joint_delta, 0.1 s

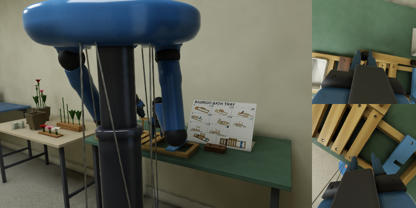R joints -8 -24 138 0 -94 0, 345 -178 894, 34 4 -94, 14 -99 0, 44. L joints -28 24 92 4 -81 -6, 612 -88 967, 48 -33 -82, -58 -82 -1, 21. Torso joints 691. Base. Camera -935 -87 1306, 98 -7 -17, -7 -100 -2

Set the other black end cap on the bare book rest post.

R501501499500499499500 L500502494500499500513
